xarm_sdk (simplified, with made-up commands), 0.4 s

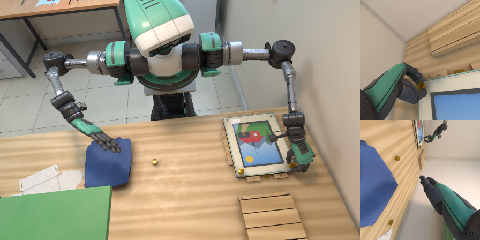R 497 -293 190, 76 -12 -64, 17 99 1, 30, tips 55 104 74, 27 144 97, 5 153 102, -18 145 97, -40 123 85. L 554 490 36, -1 2 -100, -93 -38 1, 17, tips 17 -30 124, 24 -63 125, 5 -61 125, -10 -40 60, -21 -40 54. Base. Camera 888 55 922, -57 -1 -82, 7 100 -6
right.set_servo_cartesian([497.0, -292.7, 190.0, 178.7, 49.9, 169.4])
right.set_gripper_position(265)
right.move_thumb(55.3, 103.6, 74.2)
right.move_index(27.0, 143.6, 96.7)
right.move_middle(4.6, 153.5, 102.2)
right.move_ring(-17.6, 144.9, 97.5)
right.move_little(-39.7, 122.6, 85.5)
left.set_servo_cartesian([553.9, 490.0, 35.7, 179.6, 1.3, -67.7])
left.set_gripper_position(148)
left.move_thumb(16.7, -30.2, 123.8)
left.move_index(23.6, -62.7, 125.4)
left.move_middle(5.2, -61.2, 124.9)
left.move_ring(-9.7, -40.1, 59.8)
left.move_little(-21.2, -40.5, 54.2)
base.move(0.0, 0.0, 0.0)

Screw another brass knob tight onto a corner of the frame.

right.set_servo_cartesian([496.9, -293.2, 189.9, 178.7, 49.9, 169.3])
right.set_gripper_position(266)
right.move_thumb(54.9, 103.9, 74.3)
right.move_index(27.1, 143.7, 96.7)
right.move_middle(4.7, 153.5, 102.3)
right.move_ring(-17.4, 144.4, 97.8)
right.move_little(-39.9, 123.4, 84.6)
left.set_servo_cartesian([552.0, 490.4, 33.3, 179.4, 0.6, -109.0])
left.set_gripper_position(16)
left.move_thumb(16.5, -49.8, 117.0)
left.move_index(21.7, -50.2, 121.3)
left.move_middle(5.3, -52.1, 121.3)
left.move_ring(-9.7, -41.1, 56.8)
left.move_little(-21.2, -40.5, 52.2)
base.move(-0.1, -0.1, 0.0)
